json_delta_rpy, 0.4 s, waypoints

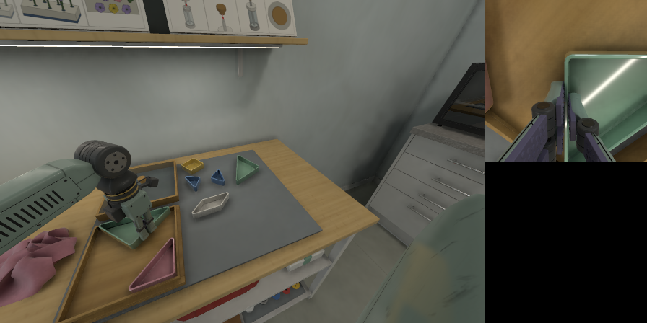R 614 25 46, 0 0 -100, 85 52 0, 3. Base. Camera 229 -50 472, 68 -47 -56, -57 -82 0

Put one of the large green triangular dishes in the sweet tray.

{"arm": {"position": {"x": 0.0, "y": 0.0, "z": 0.6}, "rotation": {"roll": 0.0, "pitch": -0.1, "yaw": 0.0}, "grip": 0.14}, "base": {"forward": 0.1, "left": -0.5, "turn_left": 0.0}}
